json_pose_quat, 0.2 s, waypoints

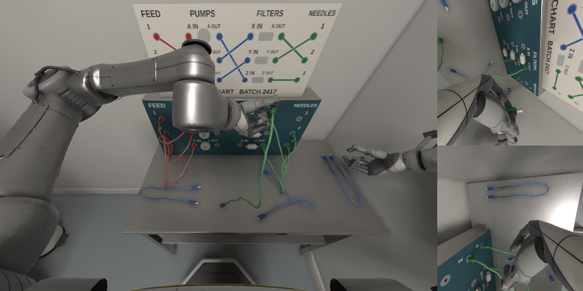R 508 -500 251, 64 74 -20, -1 -26 -97, 16, tips 16 28 122, 18 74 124, 7 47 80, -11 43 71. L 473 -152 479, 33 -93 15, -32 4 95, 2, tips 18 -38 122, 19 -63 123, 7 -48 68, -11 -47 60. Base. Head 0 46. Camera 135 -4 685, 69 0 -72, 0 -100 0
{"right": {"position": [0.508, -0.500, 0.251], "rotation": [0.572, -0.746, 0.211, -0.268], "gripper": 0.016, "thumb": [0.016, 0.028, 0.122], "index": [0.018, 0.074, 0.124], "middle": [0.007, 0.047, 0.080], "ring": [-0.011, 0.043, 0.071]}, "left": {"position": [0.473, -0.152, 0.479], "rotation": [0.722, 0.650, 0.017, 0.236], "gripper": 0.002, "thumb": [0.018, -0.038, 0.122], "index": [0.019, -0.063, 0.123], "middle": [0.007, -0.048, 0.068], "ring": [-0.011, -0.047, 0.060]}, "base": [0.000, 0.000, 0.000], "head": [0.001, 0.802]}

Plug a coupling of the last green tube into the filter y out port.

{"right": {"position": [0.508, -0.500, 0.252], "rotation": [0.574, -0.745, 0.209, -0.267], "gripper": 0.017, "thumb": [0.015, 0.027, 0.122], "ring": [-0.011, 0.043, 0.070]}, "left": {"position": [0.523, -0.202, 0.409], "rotation": [0.682, 0.656, 0.145, 0.290], "gripper": 0.001, "thumb": [0.021, -0.063, 0.111], "index": [0.024, -0.039, 0.109], "ring": [-0.011, -0.046, 0.060]}, "head": [-0.007, 0.800]}
